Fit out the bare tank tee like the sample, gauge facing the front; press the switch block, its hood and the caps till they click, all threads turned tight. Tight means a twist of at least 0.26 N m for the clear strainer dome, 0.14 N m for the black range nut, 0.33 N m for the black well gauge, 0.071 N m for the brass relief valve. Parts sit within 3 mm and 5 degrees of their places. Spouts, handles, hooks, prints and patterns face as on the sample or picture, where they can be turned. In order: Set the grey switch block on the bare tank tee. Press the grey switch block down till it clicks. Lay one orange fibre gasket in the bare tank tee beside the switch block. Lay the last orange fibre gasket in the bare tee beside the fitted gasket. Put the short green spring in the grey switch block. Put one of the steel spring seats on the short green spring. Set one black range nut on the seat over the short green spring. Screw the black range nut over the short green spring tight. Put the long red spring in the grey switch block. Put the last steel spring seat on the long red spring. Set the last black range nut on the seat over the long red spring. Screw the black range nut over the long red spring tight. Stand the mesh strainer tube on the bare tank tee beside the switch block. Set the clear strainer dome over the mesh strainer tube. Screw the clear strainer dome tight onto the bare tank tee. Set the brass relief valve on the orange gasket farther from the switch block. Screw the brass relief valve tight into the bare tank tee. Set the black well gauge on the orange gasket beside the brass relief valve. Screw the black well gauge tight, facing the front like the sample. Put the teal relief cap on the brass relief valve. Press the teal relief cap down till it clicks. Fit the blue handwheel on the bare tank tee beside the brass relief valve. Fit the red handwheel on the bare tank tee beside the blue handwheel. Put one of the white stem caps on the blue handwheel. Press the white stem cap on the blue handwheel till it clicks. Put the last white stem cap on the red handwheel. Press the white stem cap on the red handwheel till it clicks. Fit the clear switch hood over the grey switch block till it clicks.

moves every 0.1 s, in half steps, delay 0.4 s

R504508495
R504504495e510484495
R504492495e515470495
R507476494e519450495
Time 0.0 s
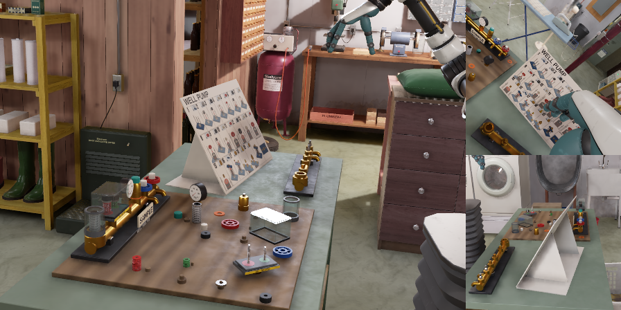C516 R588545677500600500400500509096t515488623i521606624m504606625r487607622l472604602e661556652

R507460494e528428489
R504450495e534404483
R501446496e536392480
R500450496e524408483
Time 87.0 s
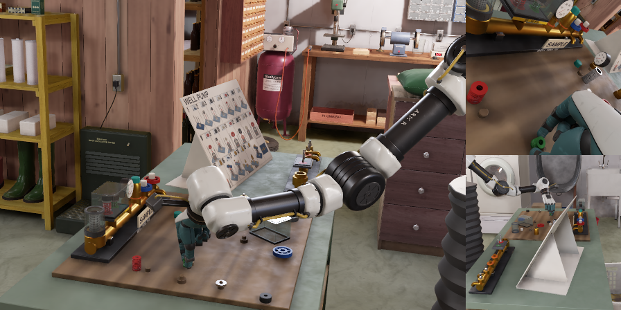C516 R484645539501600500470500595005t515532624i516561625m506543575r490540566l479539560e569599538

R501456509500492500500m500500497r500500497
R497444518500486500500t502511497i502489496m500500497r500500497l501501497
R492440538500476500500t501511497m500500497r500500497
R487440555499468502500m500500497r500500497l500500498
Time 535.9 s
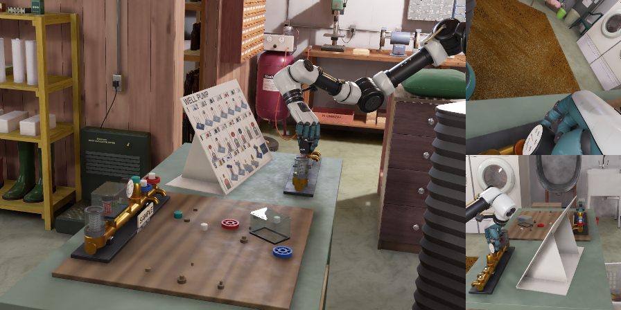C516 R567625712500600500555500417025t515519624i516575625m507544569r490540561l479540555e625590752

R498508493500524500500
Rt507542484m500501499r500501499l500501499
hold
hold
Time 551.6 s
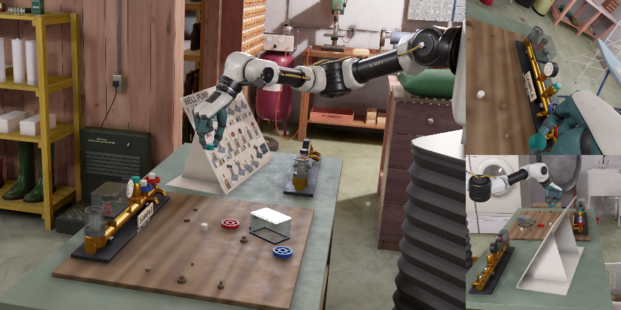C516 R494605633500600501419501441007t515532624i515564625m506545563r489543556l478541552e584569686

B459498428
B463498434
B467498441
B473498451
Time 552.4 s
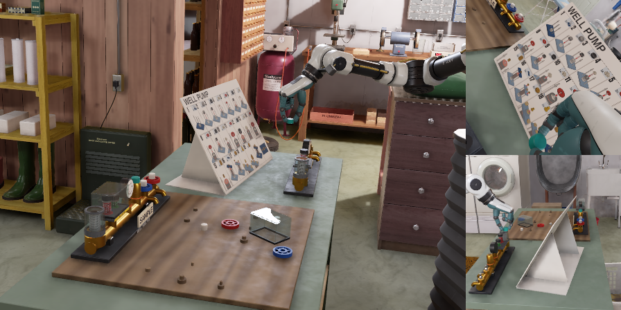C516 R553605713500600500403500477007t515532624i515564625m506545563r489543556l478541552e659570726

hold
hold
hold
hold
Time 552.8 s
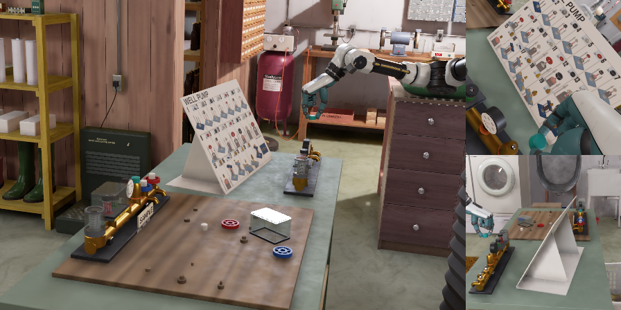C516 R573604729500600500401500488007t515532624i515564625m506545563r489543556l478541552e675571730

hold
hold
Rt500507498m500500501
hold
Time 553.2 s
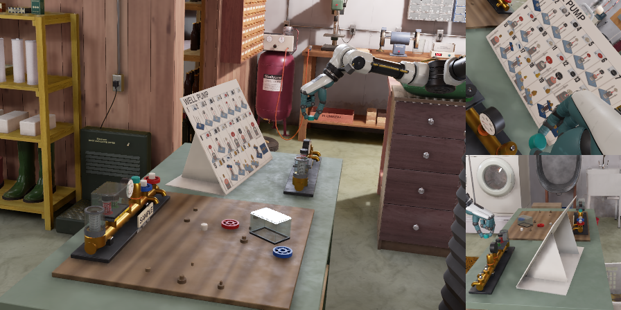C516 R571605729500600500401500488007t515532624i515564625m506545563r489543557l478541552e675571731

hold
R499504497
R498518495
R495538492
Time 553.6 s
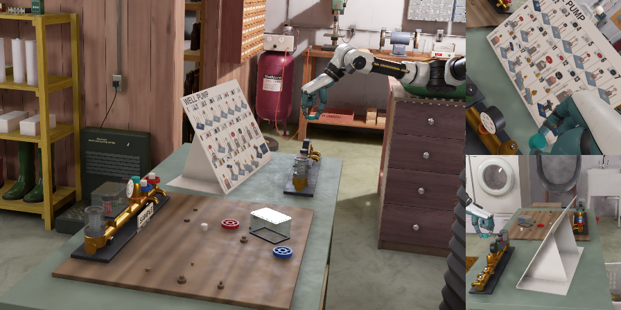C516 R572605729500600500401500488007t515532624i515564625m506545563r489543557l478541552e675571731

R494556489
R493564491499498502500
R495558496
R501548498500500500500
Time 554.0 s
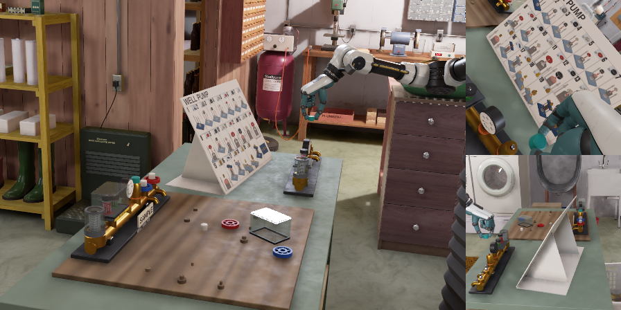C516 R572605729500600501401500488007t515532624i515564625m506545564r489543556l478541552e675572730

R501526498
R501510498
hold
hold
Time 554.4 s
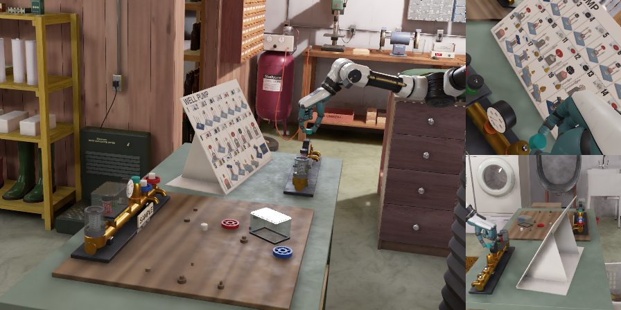C516 R570616727500600500401500487007t515532624i515564625m506545564r489543556l478541552e674581725

R501502498
R501506496
R501510496
R501510498
R501510498
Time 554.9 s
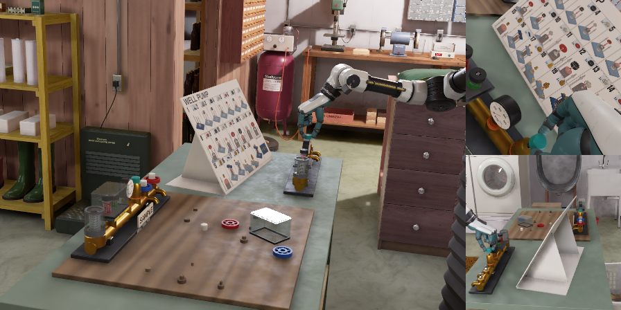C516 R570621727500600500401500487007t515532624i515564625m506545564r489543556l478541552e673583723

R501510498
R501512498
R501512498
R501510498
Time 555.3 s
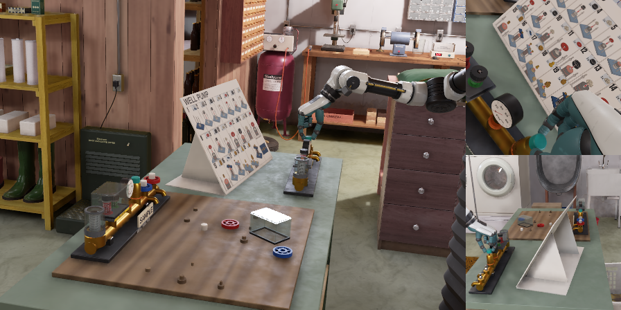C516 R570622727500600500401500487007t515532624i515564625m506545564r489543557l478541552e674584723

hold
hold
hold
Rt500504499i500497499
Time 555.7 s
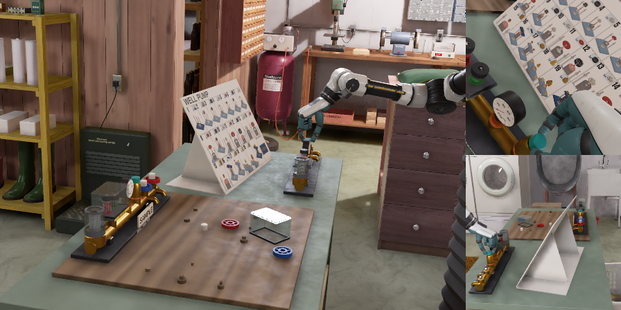C516 R570624727500600500401500487007t515532624i515564625m506545564r489543556l478541552e673585722

Rt500499500i500499500
Rt500498500i500502500
R501500498t500497500i500502500
R501492498i500502500
R501482496t500498500
R501476496t500498500m500498504r500498504l500499504
R499478497m500500506r500499504l500499503
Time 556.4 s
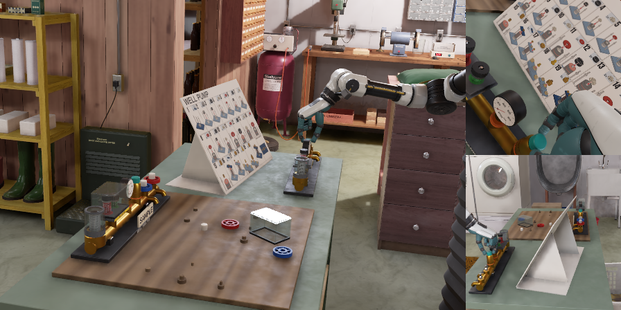C516 R570625727500600500401500487009t514530624i515565625m506545564r489543556l478541552e673585722

R490482498t501498500r501497504
R484488498m500500503r500499505l501498503
R478494496m500500502r500499505l501498503
R475500497m500500502l501499503
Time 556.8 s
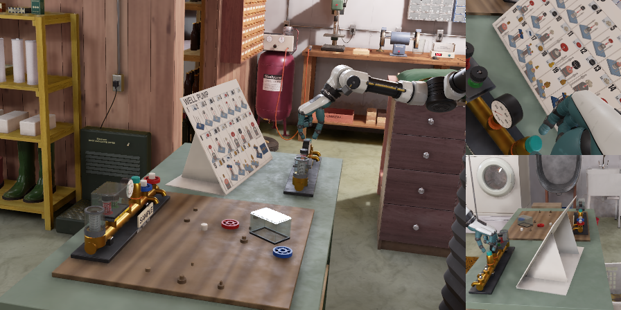C516 R570621727500600500401500487012t514528624i515567625m506543566r490541559l478540554e674584723

R480508496m500500502
R486514497m500500502r500500501l500500501
R494516498m500500502l500500501
R499514497m500500502
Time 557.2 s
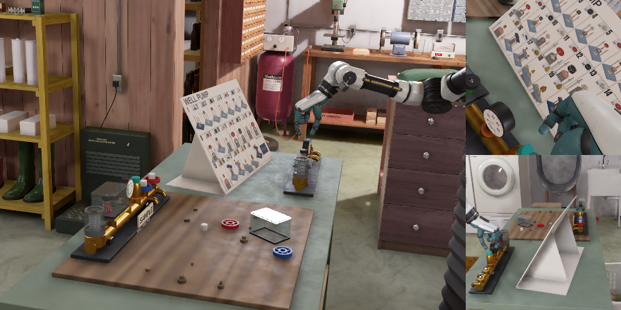C516 R568619727500600500401500487014t515526624i515567625m506544570r490540564l479538557e670585721

R501512498m500500502
R503514497
R503518497
R503522497t500500501
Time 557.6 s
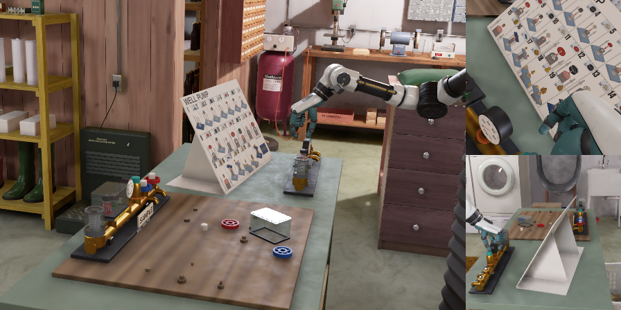C516 R564621727500600500401500487014t515526624i515567625m507544572r490540566l478538559e666588717

R501526498t500499501
R501530498
R503534497t500498501
R503538497
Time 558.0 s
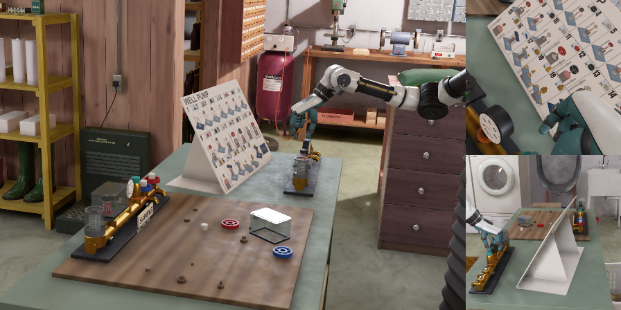C516 R564622727500600500401500487013t515527624i515567625m507543574r490540566l478538559e666588716

R501540498
Rt501497501
Rt501496501
Rt501496502
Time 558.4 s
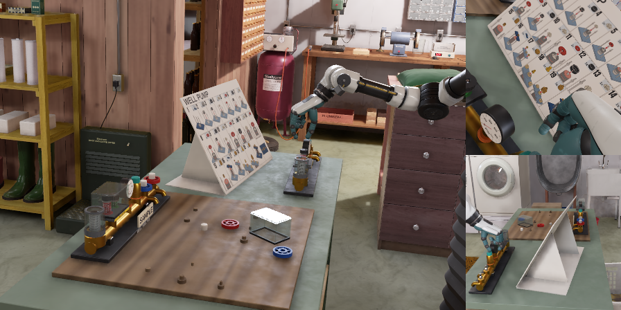C516 R565622727500600501401500487012t515528624i515567625m507543574r490540566l478538559e665588716

hold
R503528497t501481501i500514500
R503510497t501478501
R501484492499502502500t501475500i500511500
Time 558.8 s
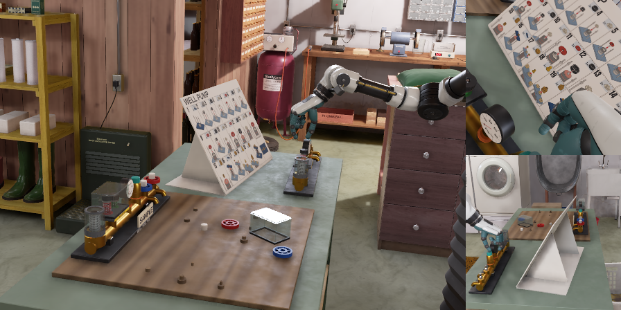C516 R564622727500600501401500487013t515527624i515567625m507543574r490540566l478538559e664589715

R501454481499506502500t501477500
R494438461501512503500t500497499
R489448440501516503500t499507500
R486470432499516502500t499509500
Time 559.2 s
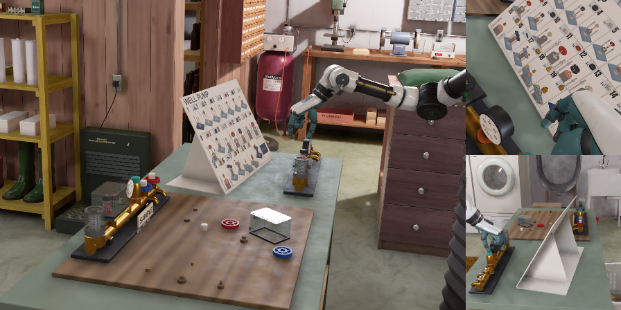C516 R564622727501600500401501487030t515517625i515579625m507544574r490540566l478538559e664588716

R484484442500514500500t500506500
R488492463500510500500t500503500
R496498483
hold
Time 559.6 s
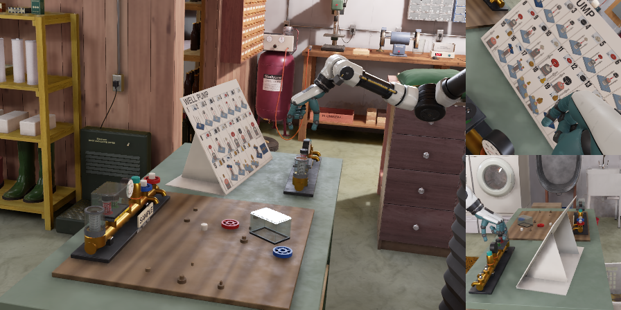C516 R563613721500600500400500494041t516506624i515581625m507544574r490540566l478538559e663589714

hold
hold
hold
B500501506
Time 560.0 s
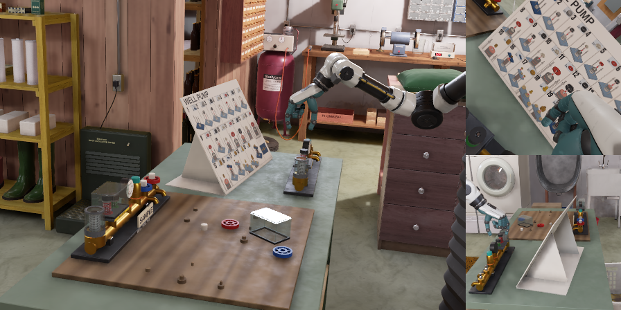C516 R560610712500600500400500502035t515512624i515581625m507544574r490540566l478538559e659594707

B501502515
B501504526
B501506536
R500502496 B501507546
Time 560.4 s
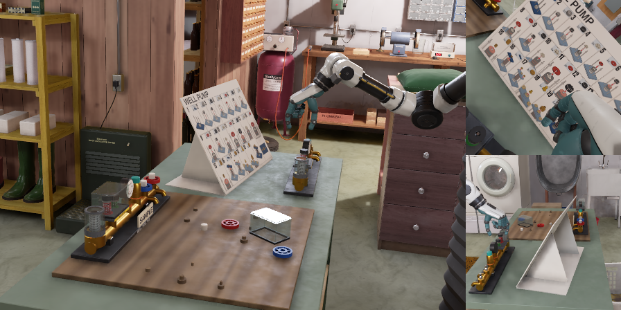C516 R560610712500600500400500501035t515512624i515581625m507544574r490540566l478538559e659594707

B502508554
B502510562
B502511568
B502512573
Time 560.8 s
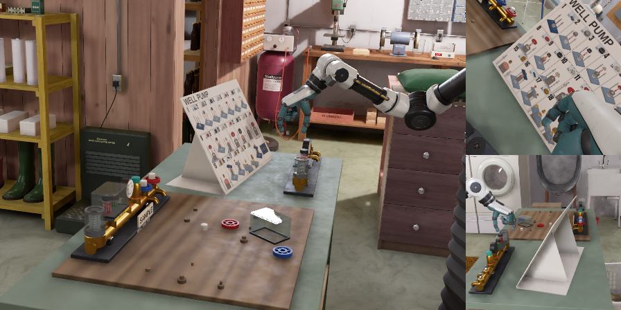C516 R552610697500600500400500492035t515512624i515581625m507544574r490540566l478538559e652594702

B503512575
B503512578
B502512579
B502512577
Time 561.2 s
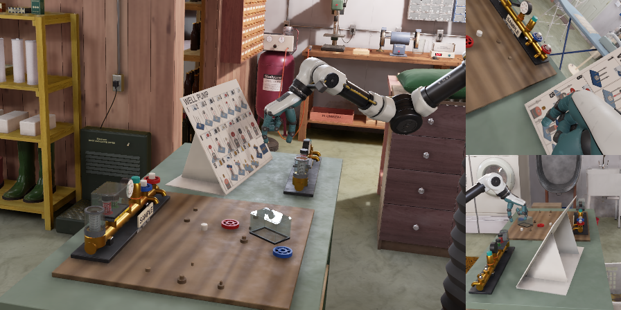C516 R538610662500600500404500473035t515512624i515581625m507544574r490540566l478538559e636594687

B502512574
B502511570
B502510564
B502509557
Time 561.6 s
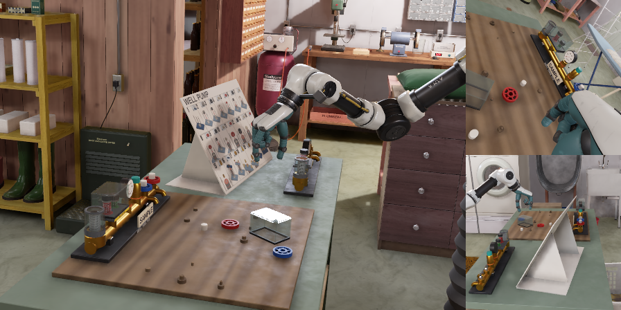C516 R530610617500600500413500451035t515512624i515581625m507544574r490540566l478538559e619594665

B502508548
B501506539
B501505530
B501503518
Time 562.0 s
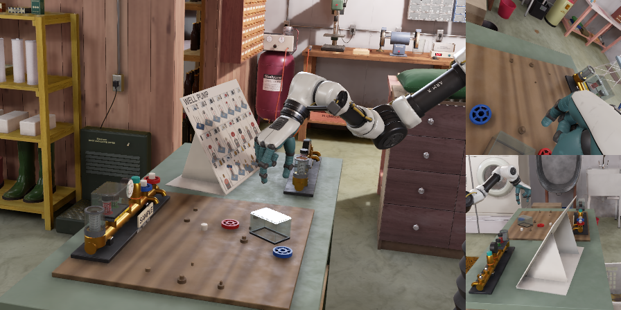C516 R532610577500600500425500434035t515512624i515581625m507544574r490540566l478538559e610594642

B500501507
hold
hold
hold
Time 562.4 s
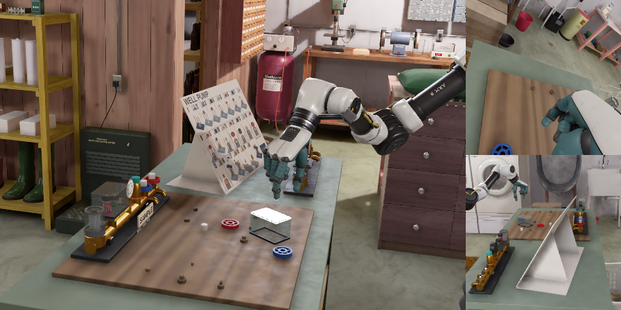C516 R537610556500600500432500426035t515512624i515581625m507544574r490540566l478538559e606594627

hold
hold
R502524501
R499550504
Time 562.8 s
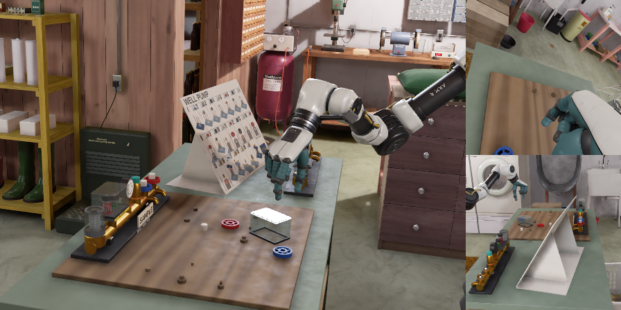C516 R537610556500600500433500426035t515512624i515581625m507544574r490540566l478538559e606594626

R499576504
R501590503
R502596501
R502594501
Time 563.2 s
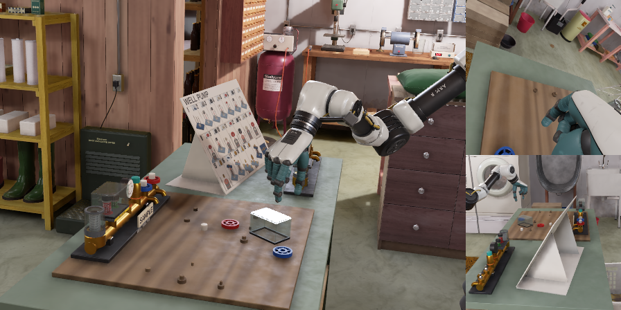C516 R537613555500600500433500426035t515512624i515581625m507544574r490540566l478538559e607594626

R503578499
R503558499
R503532499
hold
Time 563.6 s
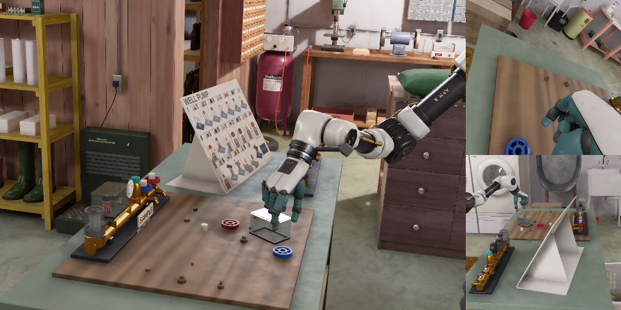C516 R536631556500600500433500426035t515512624i515581625m507544574r490540566l478538559e612599626

hold
hold
R502510501
R501522503502498501500
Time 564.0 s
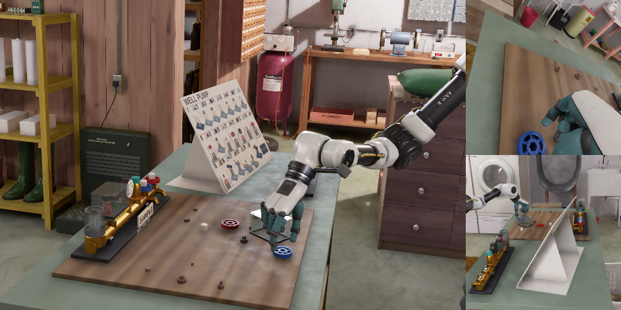C516 R537641556500600500433500426035t515512624i515581625m507544574r490540566l478538559e615602623

R501526503
R502522501
R502514501
hold
R502500501500500500500
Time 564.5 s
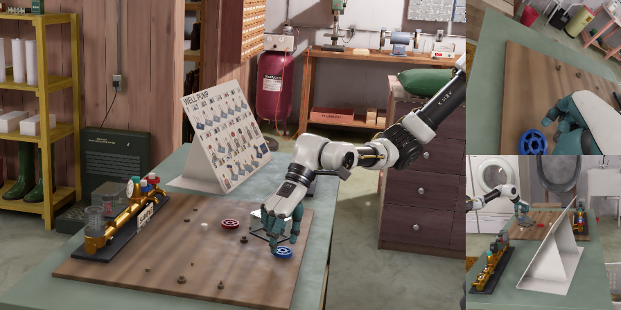C516 R537642556500600500433500426035t515512624i515581625m507544574r490540566l478538559e616603623

R503500499
hold
Rt500504500i500495500
hold
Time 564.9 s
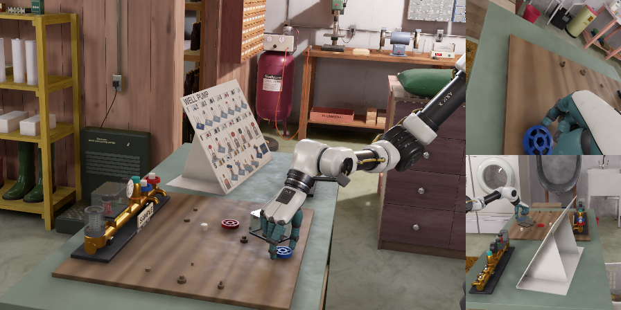C516 R537646557500600501433500425035t515512624i515581625m507544574r490540566l478538559e616603623

Rt500504500i500495500
Rt500504500i500495500
Rt500504500i500495500
Rt500504500i500495500
Rt500503500i500497500
Rt501509499i501491499m500500498r500501498l501501499
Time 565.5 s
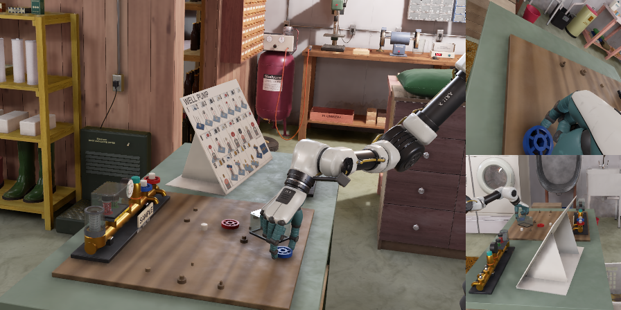C516 R537646556500600501433500425029t515516624i515576625m507544574r490540566l478538559e616603622

R502494501t501516497i502485497m500500497r500500497l501501497
R502480501t501517497i502484496m500500497r500500497
R502460501t501519496i502482495m500500497r500500497l501500497
R503440499m500500497r500500497
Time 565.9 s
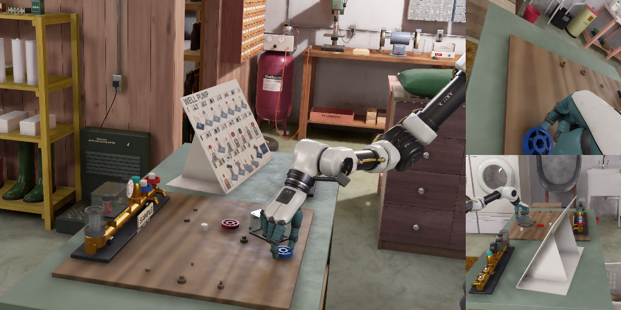C516 R537646556500600501433500425026t515517625i515573626m507544574r490540566l478538559e616603622

R503422499t502519496m500500497r500500497l500500498
R500406500i502483496m500500497r500500497l500500498
R494402510500506500500
R481408527500514500500m500500497r500501497l500501498
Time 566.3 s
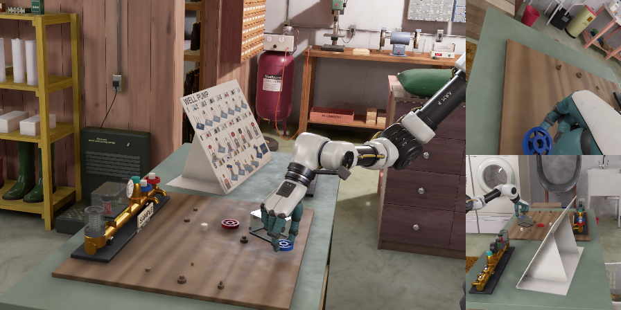C516 R537642557500600501433500425024t515519624i515572625m507544571r490540563l479539556e615602624

R465424546498522499500
R452444563499526497500m500500497
R453464565501524498500
R459476555500520500500m500501498r500501499l500501499
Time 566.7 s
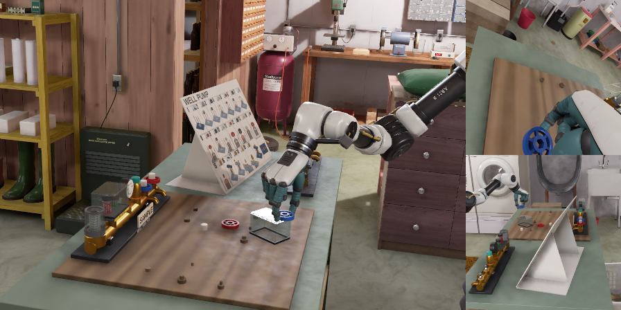C516 R536624557500600501432500426024t515519624i515572625m507544567r490540559l479539553e610598627

R474486535500514500500
R490494515
Rr499501499l500501500
R503500499
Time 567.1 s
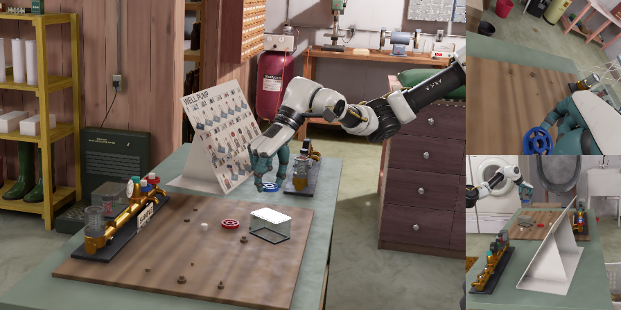C516 R526611570501600500420501440024t515519624i515572625m507544563r490541557l478540552e603588635

hold
hold
B499499494
B498497484
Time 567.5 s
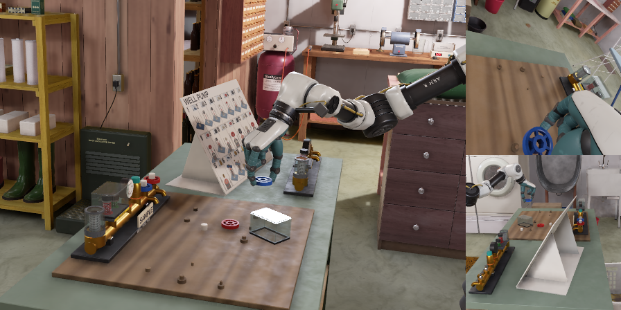C516 R524610573501600500418501443024t515519624i515572625m507545563r490542556l478542551e602585638

R502500501499500502500 B496495473
B495493463
B493490453
B492489445
R504500501 B491488438
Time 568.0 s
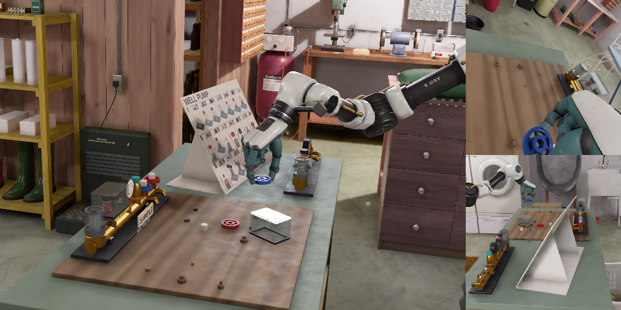C516 R523610577501600500417501445024t515519624i515572625m507545563r489542556l478542551e603585641

B490487432
B490486426
B489486423
B489485423
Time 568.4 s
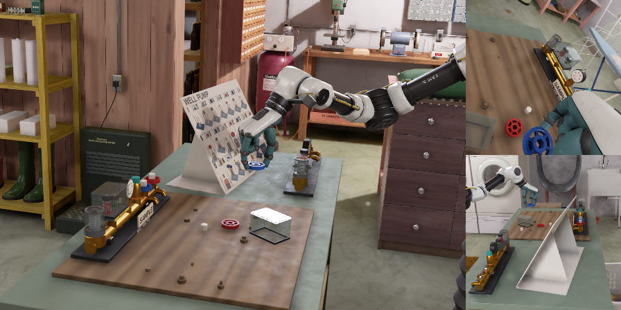C516 R521610607500600500410500457024t515519624i515572625m507545563r489542556l478542551e609585660

B489485424
B489486425
B489487428
B490487432
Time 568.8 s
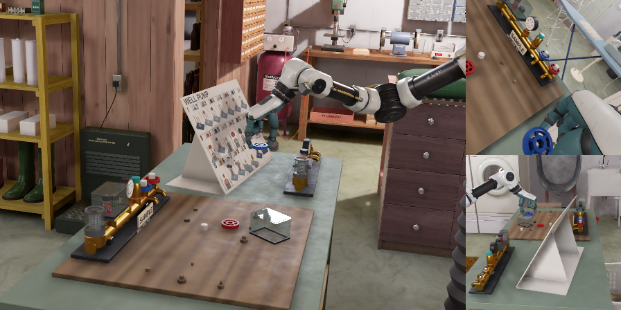C516 R525610649500600500403500475024t515519624i515572625m507545563r489542556l478542551e624585687

B491488439
B493490447
B494492458
B496494467
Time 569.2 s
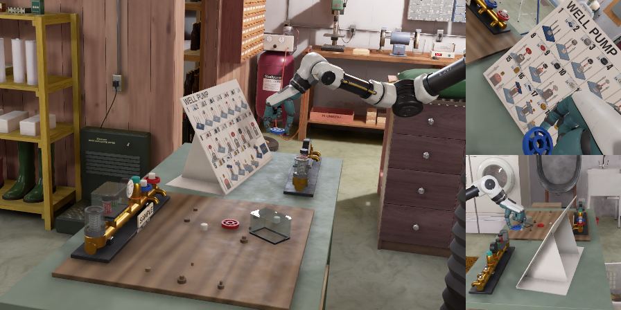C516 R541610697500600500400500498024t515519624i515572625m507545563r489542556l478542551e645585710

B497496478
B499498489
hold
hold
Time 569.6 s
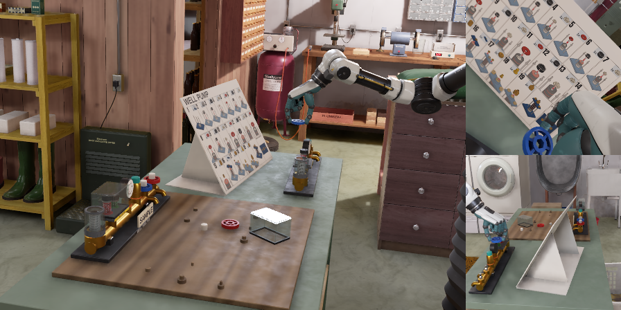C516 R561610730500600499401500516024t515519624i515572625m507545563r489542556l478542551e664585724

hold
hold
hold
R504502500
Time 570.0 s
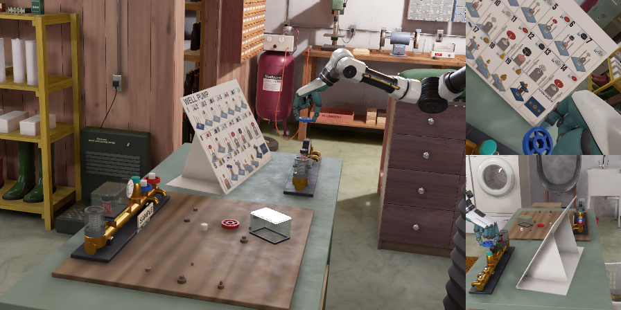C516 R568609739500600500402500521024t515519624i515572625m507545563r489542556l478542551e669585727

R516516502500502500500
R526536506500506500500
R529560509500510500500
R523574507500510500500
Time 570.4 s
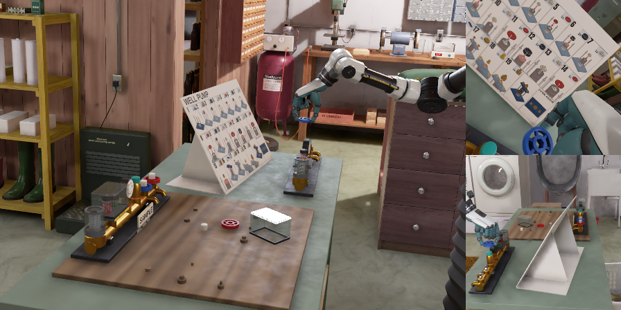C516 R567610739500600500402500521024t515519624i515572625m507545563r489542556l478542551e669585727

R514572503500508500500
R504558500
R499532497502502501500
hold
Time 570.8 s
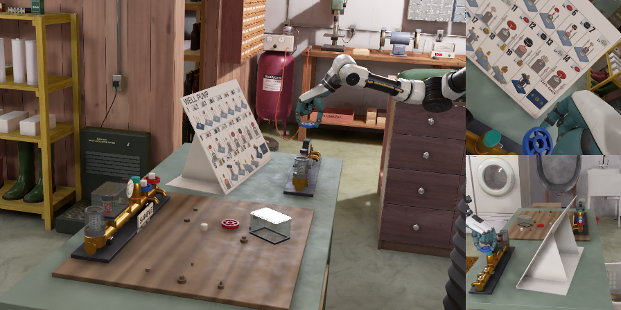C516 R571616741500600500403500525024t515519624i515572625m507545563r489542556l478542551e674585729

hold
hold
hold
R501504496
